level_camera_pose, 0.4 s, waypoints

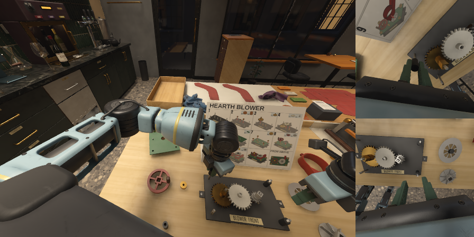R 352 380 104, 0 100 1, 99 0 17, 36. L 137 472 225, 0 100 0, 40 0 -92, 17. Base. Camera 560, 0 65 76, 100 0 0
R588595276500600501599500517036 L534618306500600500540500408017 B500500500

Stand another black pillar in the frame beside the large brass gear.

L534626306500600500540500408000
